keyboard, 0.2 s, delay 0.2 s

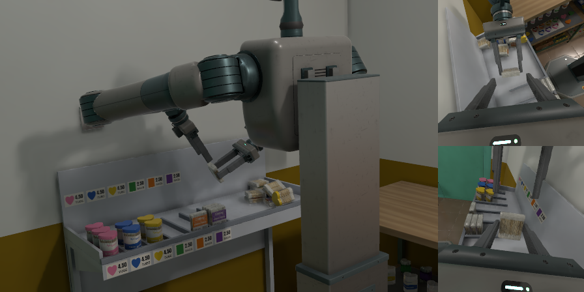R -34 464 1917, -83 48 -28, -38 -13 92, 65. L -79 389 1887, 43 85 31, 38 14 -91, 87. Base. Camera 630, -1 19 98, 100 5 0

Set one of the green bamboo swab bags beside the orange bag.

R> x3 L> d8 f16 w5 x9
